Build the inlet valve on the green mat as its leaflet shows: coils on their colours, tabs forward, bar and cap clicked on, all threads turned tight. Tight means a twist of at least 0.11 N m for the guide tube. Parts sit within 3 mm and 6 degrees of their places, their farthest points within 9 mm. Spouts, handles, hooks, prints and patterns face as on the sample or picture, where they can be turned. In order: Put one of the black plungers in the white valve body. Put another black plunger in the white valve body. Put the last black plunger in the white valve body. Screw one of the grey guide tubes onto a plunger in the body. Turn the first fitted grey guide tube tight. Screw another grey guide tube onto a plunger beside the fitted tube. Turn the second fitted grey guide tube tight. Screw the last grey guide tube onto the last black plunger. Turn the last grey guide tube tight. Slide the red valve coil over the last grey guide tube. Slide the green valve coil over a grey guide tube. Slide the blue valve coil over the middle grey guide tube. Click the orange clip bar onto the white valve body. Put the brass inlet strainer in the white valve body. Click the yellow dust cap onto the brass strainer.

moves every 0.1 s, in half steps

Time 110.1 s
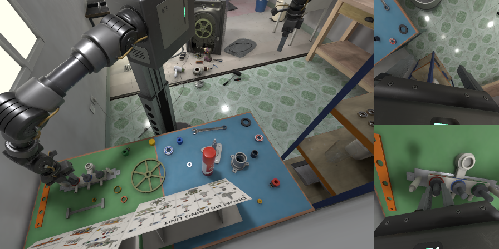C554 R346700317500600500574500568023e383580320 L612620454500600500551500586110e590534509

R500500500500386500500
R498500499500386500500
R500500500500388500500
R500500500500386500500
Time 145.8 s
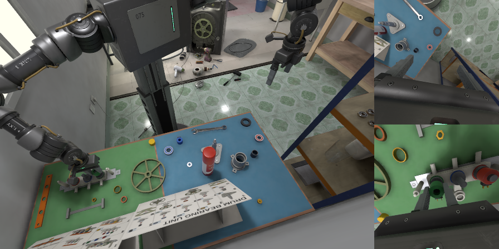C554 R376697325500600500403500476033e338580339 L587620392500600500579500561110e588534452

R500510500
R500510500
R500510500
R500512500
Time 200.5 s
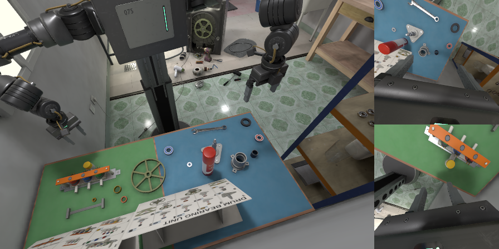C554 R362663353500600500443500418050e310572375 L563620368500600500592500538110e578534425

hold
hold
hold
hold
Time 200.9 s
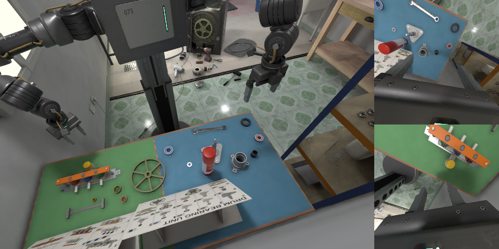C554 R362663353500600500443500418050e310572375 L563620368500600500592500538110e578534425

done
